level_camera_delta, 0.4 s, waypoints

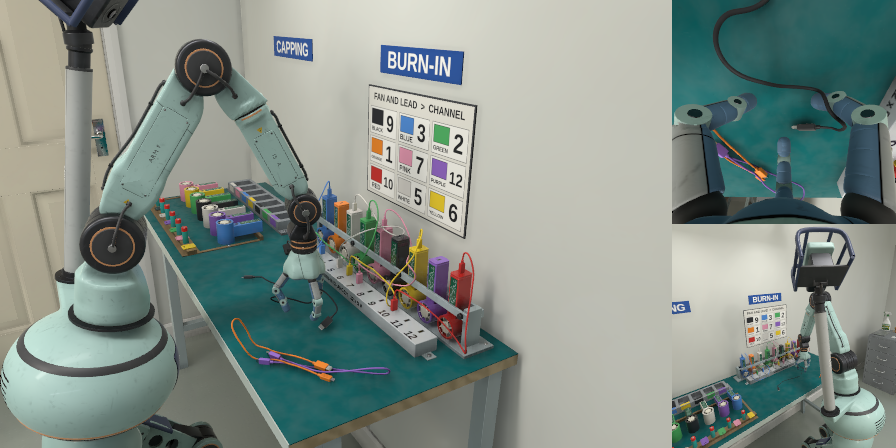R -76 640 1098, -1 100 0, 100 1 -1, 69, tips 0 -42 144, 37 21 145, -36 21 144. Base. Camera 683, 0 37 93, 100 1 0

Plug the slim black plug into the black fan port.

R500474500500500500501t500500499i499499499m500499500 B500500500
